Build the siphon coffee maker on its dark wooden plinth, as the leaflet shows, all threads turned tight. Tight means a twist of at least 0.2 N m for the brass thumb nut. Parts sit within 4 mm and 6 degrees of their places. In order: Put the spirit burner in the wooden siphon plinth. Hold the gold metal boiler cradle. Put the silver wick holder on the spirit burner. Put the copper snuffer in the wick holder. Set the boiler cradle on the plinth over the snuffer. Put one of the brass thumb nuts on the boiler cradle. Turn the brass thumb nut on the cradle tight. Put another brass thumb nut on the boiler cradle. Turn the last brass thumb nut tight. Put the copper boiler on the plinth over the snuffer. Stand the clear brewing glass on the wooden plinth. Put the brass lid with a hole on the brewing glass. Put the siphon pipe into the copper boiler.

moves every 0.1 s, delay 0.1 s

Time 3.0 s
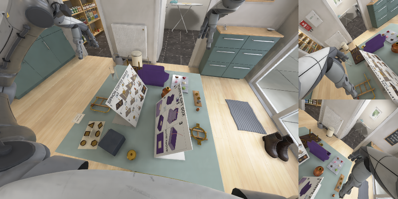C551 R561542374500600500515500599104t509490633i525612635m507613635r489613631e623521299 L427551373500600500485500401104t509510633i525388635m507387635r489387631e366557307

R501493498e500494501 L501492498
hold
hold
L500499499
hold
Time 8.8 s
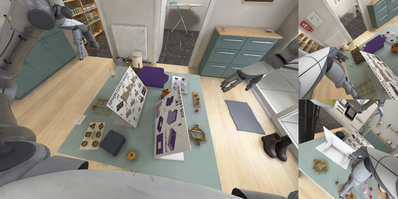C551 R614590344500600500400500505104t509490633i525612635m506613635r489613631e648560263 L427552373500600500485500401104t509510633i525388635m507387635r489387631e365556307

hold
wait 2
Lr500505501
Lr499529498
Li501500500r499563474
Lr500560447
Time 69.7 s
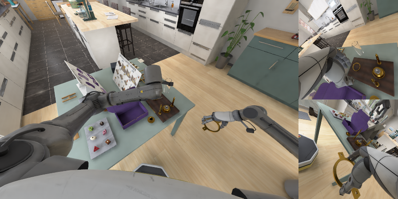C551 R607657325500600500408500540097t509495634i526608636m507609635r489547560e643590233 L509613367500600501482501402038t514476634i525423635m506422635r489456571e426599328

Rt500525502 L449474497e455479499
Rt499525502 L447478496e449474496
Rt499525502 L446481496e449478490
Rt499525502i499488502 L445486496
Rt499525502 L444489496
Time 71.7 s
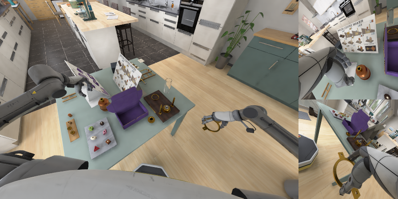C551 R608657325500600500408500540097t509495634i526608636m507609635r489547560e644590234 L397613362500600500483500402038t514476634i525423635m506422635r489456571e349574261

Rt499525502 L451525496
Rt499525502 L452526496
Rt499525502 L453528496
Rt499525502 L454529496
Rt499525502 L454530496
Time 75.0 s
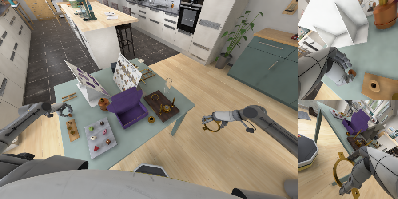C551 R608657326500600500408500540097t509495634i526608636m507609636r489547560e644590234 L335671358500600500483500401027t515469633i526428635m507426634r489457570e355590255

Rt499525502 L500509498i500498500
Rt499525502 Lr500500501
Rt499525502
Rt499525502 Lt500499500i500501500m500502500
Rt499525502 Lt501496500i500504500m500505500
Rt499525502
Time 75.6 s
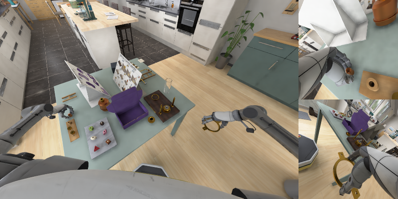C551 R608657325500600500408500540097t509495634i526608636m507609636r489547560e644590234 L335675358500600500483500401028t515471634i526427635m507428635r489457572e356593256

Rt499525502 Lt501496500i500504500m500505500
Rt499525502 Li500504500m500505500
Rt499525502 Lt500497500i500504500m500505500
Rt499525502 Lt500502500i500504500m500499500
Rt499525502m500487500 Li500504500
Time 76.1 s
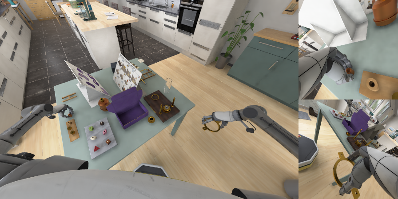C551 R608657325500600500408500540097t509495634i526608636m507609636r489547560e644590234 L335675358500600500483500401018t516467634i526434635m507434636r489457572e356593256

Rt499525502 Li500505500m500499499
Rt499525502 Lt500495499i499501499m500503499
Rt499525502 Lt501490498i499502499m500506499r500500497
Rt499525502 Lt501489498m500505499
Rt499525502 Lt501491498i499504499r500500497
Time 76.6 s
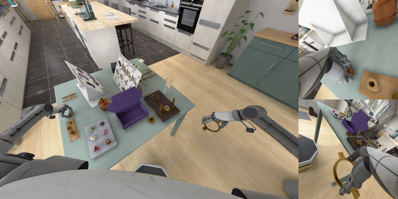C551 R608657325500600500408500540097t509495634i526608636m507609636r489547560e644590234 L335675358500600500483500401016t516467634i525435635m507435635r489457570e356593256

Rt499525502 Lt500490497i499506498m500506497r500500497
Rt499525502 Lt501488497i499507498m500507497r500500497
Rt499525502 Lt500488497r500500497
Rt499525502 Lt500488497i499506498r500499497
Rt499525502 L501497499t500487497i499505498r500499497
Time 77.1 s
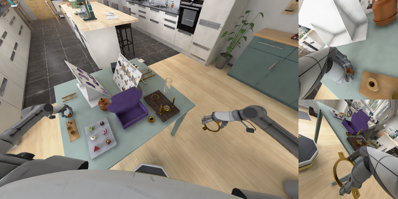C551 R608657325500600500408500540097t509495634i526608636m507609636r489547560e644590234 L335675358500600500483500401015t516467634i526436635m507435635r489456565e356593256

Rt499525502 L501488499t500487496r500499497
Rt499525502 L502477500t500487496r500499497
Rt499525502 L505463500t500488496
Rt499525502 L510453499t500488496r500499499
Rt499525502 L517447500t500487496i499506498r500499499
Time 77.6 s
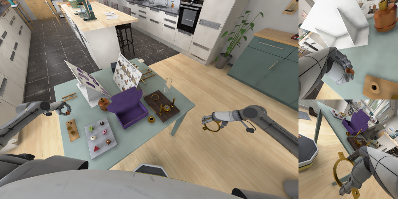C551 R608657325500600500408500540097t509495634i526608636m507609636r489547560e644590234 L336663358500600500483500401015t516466634i526436635m507435635r489455561e354588254

Rt499525502 L524447501t500485496i499507498m499508497
Rt499525502 L530450501t501483495i499508497m499509496
Rt499525502 L535453502t501482494i498508497
Rt498525502 L540457502t501482494i498509497m500510496
Rt498525502 L543460502t501482494
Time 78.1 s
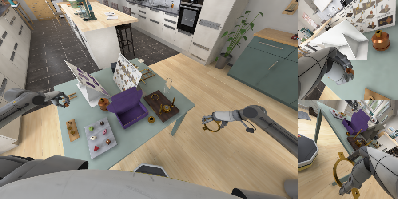C550 R608657326500600500408500540097t509495634i526608636m507609636r489547560e644590234 L351638359499600500483500401015t516466634i526436635m506435635r489454560e348574248

Rt498525502 L546464502t501482494
Rt498525502 L548467502t500482494
Rt498525502 L550470502t500482494
Rt498525502 L551473503t500482494
Rt498525502 L553476503t500482494
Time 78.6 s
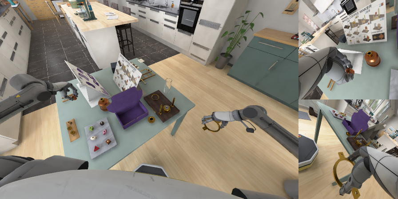C550 R608657326500600500408500540097t509495634i526608636m507609636r489547560e644590234 L376620360499600500483500401015t516466634i526436635m507435635r489454560e346569250

Rt498525502 L553478502t500482494
Rt498525502 L555480502t500482494
Rt498525502 L555483502t500482494
Rt498525502 L555485503t500482494m499511495
Rt498525502 L556487503t500482494
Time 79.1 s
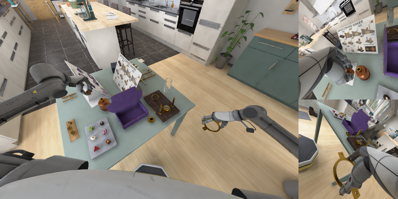C551 R607657326500600500408500540097t509495634i526608636m507609636r489547560e644590234 L404610362499600500483500401015t516466634i526436635m507435635r489454560e348570263

Rt498525502 L557490502t500482494
Rt498525502 L557492502t500482494
Rt498525502 L557494503t500482494
Rt498525502 L557496503t500482494
Rt498525502 L558498502t500482494
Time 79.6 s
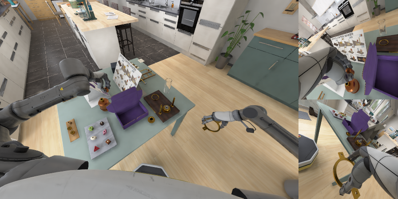C551 R607657325500600500408500540097t509495634i526608636m507609636r489547560e644590234 L435606364499600500483500401014t516466634i526436635m507435635r489454560e358579286

Rt498525502 L557499502t500482494
Rt498525502 L557502502t500482494
Rt498525502 L556504502500500499500t500482494
Rt498525502 L556506502t500482494
Rt498525502 L556508502t499482494i499508497
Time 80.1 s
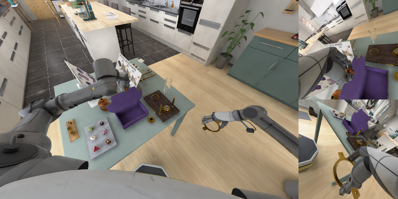C551 R607657325500600500408500540097t509495634i526608636m507609636r489547560e644590233 L465607365500600500483500401014t516466634i526436635m507435635r489454560e381590309

Rt498525502 L556511502t499482494
Rt498525502 L555513502t499482494
Rt498525502 L553515502t499482495
Rt498525502 L552517502t499482495
Rt498525502m501487500 L552520502t499482494e546508511
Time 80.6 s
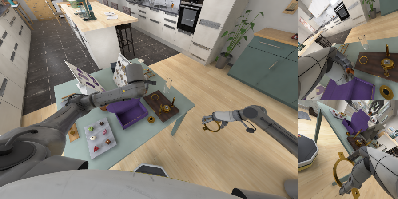C551 R607657325500600500408500540097t509495634i526608636m507609636r489547560e644590233 L495614367500600499483499401014t516466634i526437635m507436635r489454560e408598323

Rt498525502 L550523502t499481494i498507498e544507508
Rt498525502 L548527502t499481494e542508504
Rt498525502 L546531502t499481494
Rt498525502 L543535502t499482494
Rt498525502 L538538501t499482494
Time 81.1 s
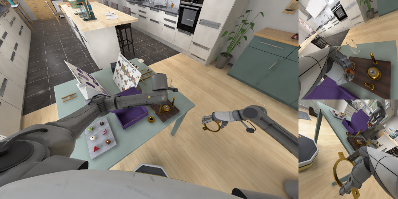C551 R607657325500600500408500540097t509495634i526608636m508609636r489547560e643590233 L521629368499600499483499401014t516466634i526436635m507436635r489454560e431602326

Rt498525502 L530542501t499482494
Rt498525502 L521541501t499482494e518510491
Rt498525502 L511533500t499482494
Rt498525502 L503522500t499482494
Rt498525502 L499511499t499482494
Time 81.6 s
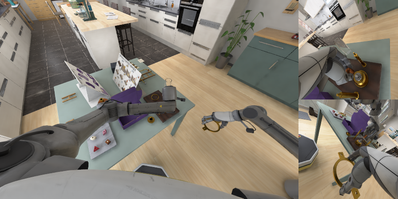C551 R607657325500600500408500540097t509495634i526608636m508609636r489547560e643590233 L534648369499600500483499401014t516466634i526436635m507436635r489454560e444608322

Rt498525502 Lt498485495i499506498m499509496
Rt498525502 Lt498488496i499505498m499508496
Rt498525502 Lt498488496m500508496
Rt498525502m500487500 Lt498487496
Rt498525502 Lt498487496i499504499m500507497
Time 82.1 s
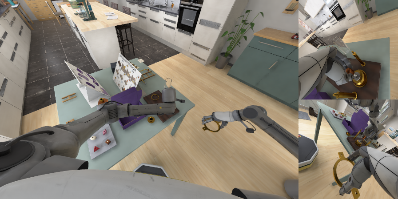C551 R607657325500600500408500540097t509495634i526608636m508609636r489547560e643590233 L534650369500600500483500401015t516467634i526436635m507436635r489454560e444609321

Rt498525502 L498499500t498486496
Rt498525502 L497499500t498487496
Rt498525502 Lt498487497
Rt498525502 Lt498487497
Rt498525502 Lt498487497
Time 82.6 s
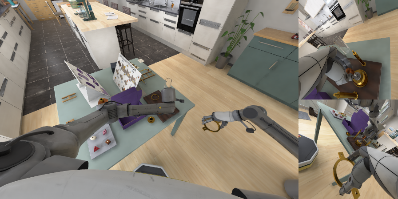C551 R607657325500600500408500540097t509495634i526608636m508609636r489547560e643590233 L534650369500600500483500401015t516467634i526436635m506436635r489454560e443609321

Rt499525502 Lt497487496
Rt499525502 L499501498t497487496
Rt499525502 L499503498t497487496
Rt499525502 L500504497500500501500t497487496
Rt499525502 L500504497t497487496
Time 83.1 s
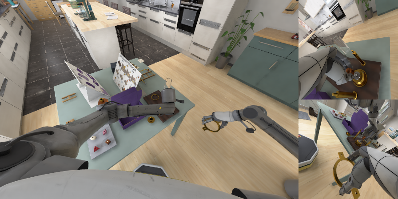C551 R607657325500600500408500540097t509495634i526608636m508609636r489547560e643590233 L534651369500600500483500401015t516467634i526436635m506436635r489454560e443610321

Rt499525502 L500504497t497487496
Rt499525502 L499505498t497487496
Rt499525502 L499505499t497487496
Rt499525502 L498505499t497487496
Rt499525502 L498505499t497487496
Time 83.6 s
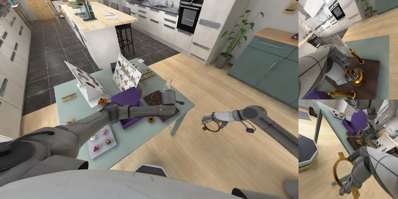C551 R607657325500600500408500540097t509495634i526608636m508609636r489547560e643590233 L534654368499600500483500401015t516467634i526436635m506436635r489454560e444611320

Rt499525502 L499505499t497487496
Rt499525502 L499505499t497487496
Rt499525502 L499505499t497487496
Rt499525502 L499505499t497487496
Rt499525502 L499504499t496487496
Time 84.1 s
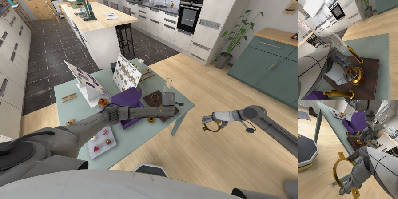C551 R607657325500600500408500540097t509495634i526608636m507609636r489547560e643590233 L534658368499600500483499401015t516467634i526436635m506436635r489454560e444612319

Rt499525502 L498504499t496487496
Rt499525502 L498504499t496487496
Rt499525502 L499503499t496487496
Rt499525502 Lt496487496
Rt499525502 Lt496486496
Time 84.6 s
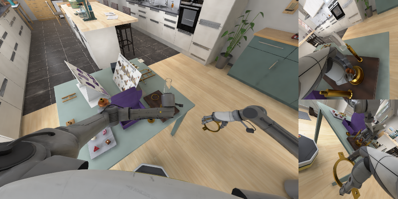C551 R607657325500600500408500540097t509495634i526608636m507609636r489547560e643590233 L534660368499600500483500401015t516467634i526436635m506436635r489454560e444613318

Rt499525502 Lt496484495i499506498m500509496
Rt499525502 Lt496488497i500504499m500507497
Rt499525502 Lt498495499i500502500m500503499
Rt499525502 Lt500501500i500499500m499500500
Rt499525502 Lm500499500
Rt499525502 Li500499500
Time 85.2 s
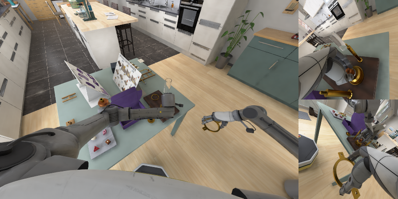C551 R607657325500600500408500540097t509495634i526608636m507609636r489547560e643590233 L534660368499600500483500401017t515468634i526435635m506435635r489454560e444613318

Rt499525502 Lt500500499i500499500m500499500
Rt499525502 Lt500502500i500498500m500498500
Rt499525502 Lt499505500i500494500m500494500r500501502
Rt499525502 Lt499504500m500494500r500501506
Rt499525502 Lt500501500i500496500r500501507
Rt499525502 Lr500501506
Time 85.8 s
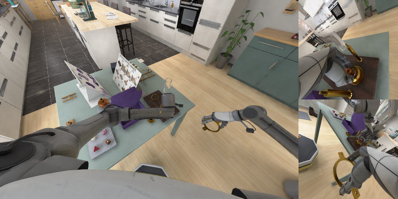C551 R607657325500600500408500540097t509495634i526608636m508609636r489547560e643590233 L534660368499600500483499401028t515473634i526429635m507428635r489455564e444613318

R493496502t499525502 L499492499r500501505e500495505
R486493507500499500500t499525502 L499483499i500498500m500499500r500501504
R474488513500498500500t499525502 L496470500500501500500t499504500i500495500m500496500
R464484519500498500500t499525502 L491460501500502500500i500495500m500495500
R457481523501497500500t499525502 L484453501500503500500e486484514
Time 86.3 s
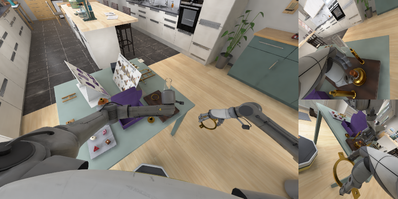C551 R599654329500600500408500538097t509495634i526608636m507609636r489547560e642591237 L533651368499600500482500402033t515474634i526425635m506425635r489456571e443610320

R454480525501497500500t499525502 L476451501500503500500t500502500e479482515
R453480526501497500500t499525502 L468453500500503500500e473483513
R452480525500497500500t499525502 L463457500499504501500e469484510
R452480525500497500500t499525502 L459460499499504501500e465484507
R453481526501497500500t499525502 L456463499499504500500e462484504
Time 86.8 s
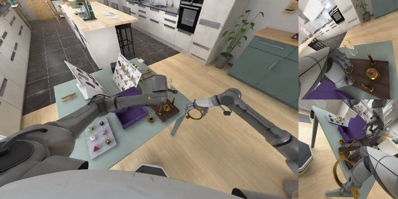C551 R576644343500600500406500533097t509495634i526608636m507609636r489547560e636596255 L519627369500600500476500403038t514476634i526423635m507422635r489456571e431602326

R453482526501497500500t499525502 L453466498500503500500e459484500
R452482525501497501500t499525502 L451469498500503501500
R452483526501497501500t499525502 L449473497499504501500
R452486526501497500500t499525502 L448477496499504500500
R453490525501498500500t499525502 L446479495499504500500
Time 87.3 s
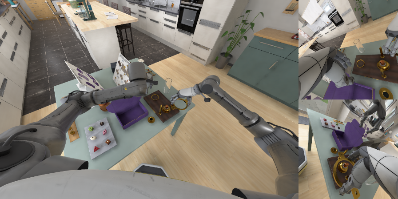C551 R551636358499600500404499528097t509495634i526608636m507609636r489547560e623598277 L495612368500600500470500405038t514476634i526423635m506422635r489456571e409595325

R456495523501498500500t499525502 L445481494499503500500
R468502517501498500500t499525502 L445484492500503500500
R482508509t499525502 L445488491500504501500e448480471
R493508502t499525502 L446491491500504501500e449477466
R499503500t499525502 L446493490499503500500e452477461
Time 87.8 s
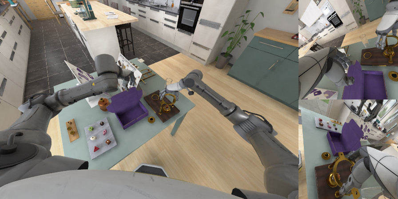C551 R535637367500600500403500525097t509495634i526608636m507609636r489547560e610599292 L466603365500600501463501407038t514476634i526423635m506422635r489456571e382586312

Rt499525502 L446495489499503500500
Rt499525502 L445499489500504500500
Rt499525502 L445501489500504500500
Rt499525502 L446504487500503501500
R501499498500499500500t499525502 L447507486500503501500
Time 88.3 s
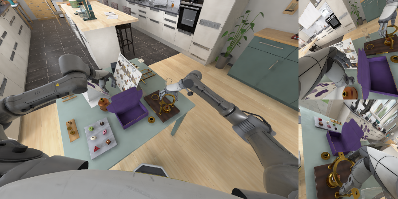C551 R535637367500600501403500525097t509495634i526608636m507609636r489547560e609600292 L437603360500600500457500410038t514476634i526423635m506422635r489456571e358573288

Rt499525502 L448509486500503500500
R501499499500500500500t499525502 L448511485500503500500e484473453
Rt499525502 L448514485499503500500
Rt499525502 L449517484499503501500
Rt499525502 L450519483500503501500
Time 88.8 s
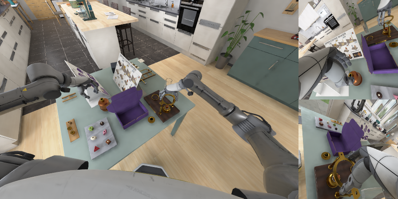C551 R535638368500600501403500524097t509495634i526608636m507609636r489547560e609599293 L409609353501600500452501413038t514476634i526423635m506422635r489456571e346557261

Rt499525502 L452521482500504501500
Rt499525502 L453522482499504500500
Rt499525502 L454524482499503501500
Rt499525502 L455527482500503501500
Rt499525502 L457529481500503501500
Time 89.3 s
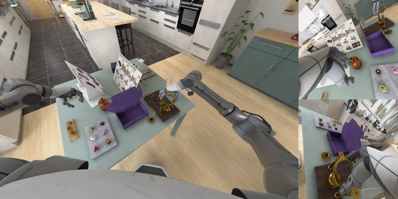C551 R535638368500600501403500524097t509495634i526608636m507609636r489547560e609599293 L384621345501600500446501416038t514476634i526423635m506422635r489456571e345555242

Rt499525502 L458530481499504501500
Rt499525502 L459532481499504501500
Rt499525502 L461534482500503501500
Rt499525502 L464537482500503501500
Rt499525502 L466539482500504501500
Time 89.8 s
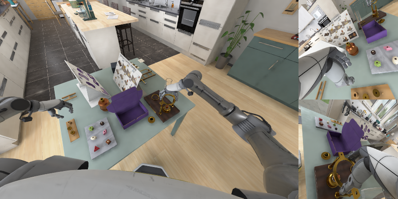C551 R535638368500600501403500524097t509495634i526608636m507609636r489547560e609599293 L362639336501600500441501419038t514476634i526423635m506422635r489456571e346563233

Rt499525502 L471539484500504500500
Rt499525502 L476539486499503500500
Rt499525502 L484532490499502501500
Rt499525502 L492523494500502501500
Rt499525502 L497512496
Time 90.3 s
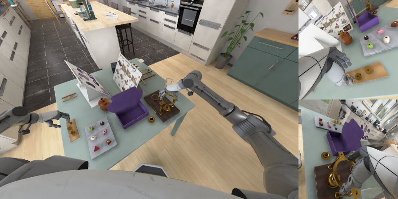C551 R535638368500600501403500524097t509495634i526608636m507609636r489547560e610599293 L349659329501600500436500423038t514476634i526423635m506422635r489456571e350576233

Rt499525502 L500503498
Rt499525502
Rt499525502
Rt499525502
Rt499525502
Rt499525502
R501498499t499525502 L502498499
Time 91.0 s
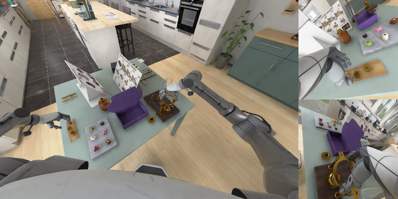C551 R535638368500600501403500524097t509495634i526608636m507609636r489547560e610599293 L348661329501600500436500424038t514476634i526423635m506422635r489456571e350578233

Rt499525502
Rt499525502
Rt499525502 L501499498
Rt499525502
R501499498t499525502
R502501498501500501500t499525502
R502504498502500501500t499525502
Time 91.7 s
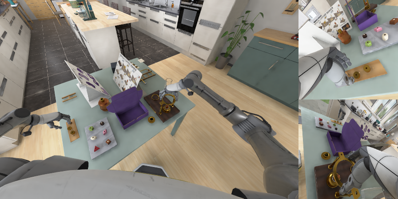C551 R535638368500600501403499524097t509495634i526608636m507609636r489547560e610599293 L349661329501600500436500424038t514476634i526423635m506422635r489456571e350578233

R503505497502499501500t499525502
R502504497502499501500t499525502
R501504498t499525502
R501504499t499525502
R501505499t499525502
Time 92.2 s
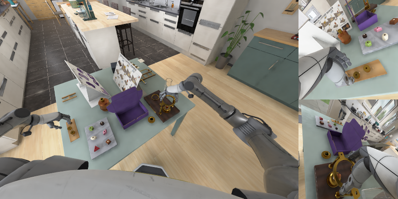C551 R536641367498600503403497524097t509495634i526608636m507609636r489547560e610601291 L348661329501600500436500424038t514476634i526423635m506422635r489456571e350578233

R501505499t499525502
R501505498t499525502
R501504498t499525502
R500504498t499525502
R500504499t499525502
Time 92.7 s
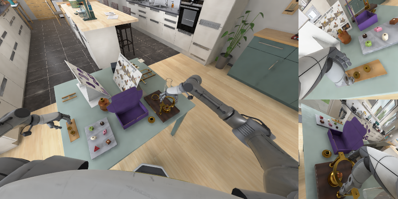C551 R536644367498600503403497524097t509495634i526608636m507609636r489547560e610602290 L349661329501600500436500424038t514476634i526423635m506422635r489456571e350578233

R501502499t499525502
R501500499t499525502
Rt499525502
Rt499526502
Rt499526502 L501500499t500498500i499502500m500501500
Rt499525502 L501505499i499501500
Rt499525502 L502511499t501492498i499504499m500503499r500500499
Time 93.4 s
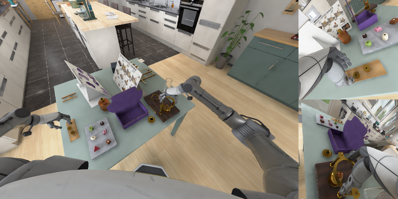C551 R536645367498600503403497524097t509495634i526608636m507609636r489547560e609603290 L349661329501600500436500424036t514475634i526424635m506423635r489456571e350578233

Rt499525502 L502515498500499501500t500498500i500501500m500502500r500500501
Rt499526502 L502517498t500495500i500502500m500502500r500500499
Rt499526502 L501517498t499503501i501499501m500500501r500500501
Rt499525502 L501516499t500498500i500501500m500501500
Rt499525502 L501514499t500503500i500499500
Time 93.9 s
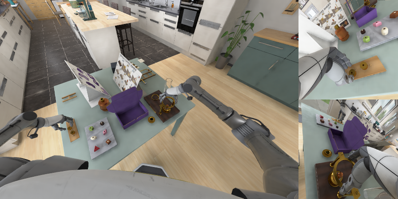C551 R536645367498600503403497524097t509495634i526608636m507609636r489547560e609603290 L349670329500600500436500423030t515471634i526426635m506425635r489456571e352584234

Rt499526502 L501511499
Rt499526502 L501505499
Rt499526502
Rt499525502 Lm500499500
Rt499525502 Lt500497500i500503500m500503500
Rt499525502 Lt501496500i500505500m500504500
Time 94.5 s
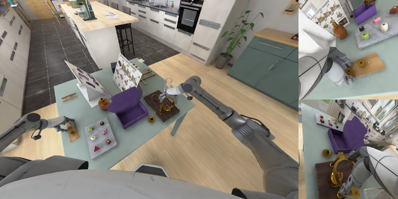C551 R536645367498600503403497524097t509495634i526608636m507609636r489547560e609603290 L349675329500600500436500423032t515473634i525425635m506426635r489456572e354587235

Rt499526502
Rt499526502 Lt500497500i500505500m500504500
Rt499526502 Lt500497500i500505500m500504500
Rt499525502 Lt500501500i500505500m500504500
Rt499525502 Lt500499500i500501500m501500500
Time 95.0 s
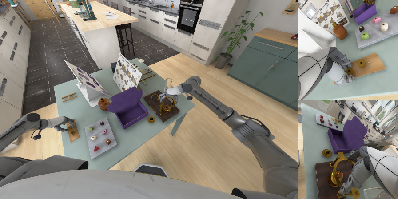C551 R536645367498600503403497524097t509495634i526608636m507609636r489547560e609603290 L349675329500600500436500423022t515470634i526432636m506432635r489456572e354587235

Rt499526502 Lt501491498i499503499m500502499r500500498
Rt499526502 Lt502483496i499505498m500505498r500500497
Rt499526502 Lt502480494i499509497m499508497r500500497
Rt499526502 Lt501482494m500509496r500500497
Rt499526502 L501499499t502481494i498511496m500510496r500500497
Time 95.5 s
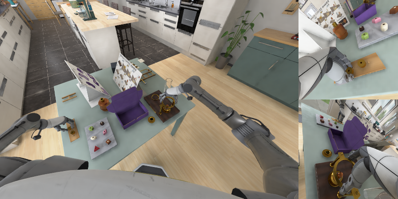C551 R536645367498600503403497524097t509495634i526608636m507609636r489547560e609603290 L349675329500600500436500423019t516467634i526433635m506432635r489456569e354587235

Rt499526502 Lt501482494r500500497
Rt499525502 Lt501482495r500500497
Rt499525502 Lt501481494i498510497r500499497
Rt499513502i499494501m500494500 Lt502481494r500499497
Rt500501500i500500501m500500501 Lt502481494r500499497
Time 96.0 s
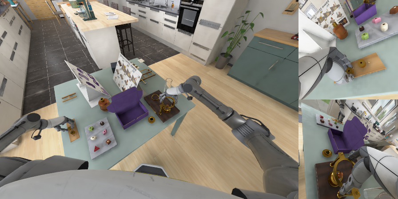C551 R536645367498600503403497524097t509495634i526608636m507609636r489547560e609603290 L349675329500600500436500423019t516468634i525433635m507433635r489456564e354587235

Rt500499500i500501500m500501500 Lt502481494
Lt502481494i499510497r500499498
Rt500499500i499500500m500501500 Lt502481494
Ri500502499 Lt502481494r500499499
R501495499i500503499 L501494500t502481494
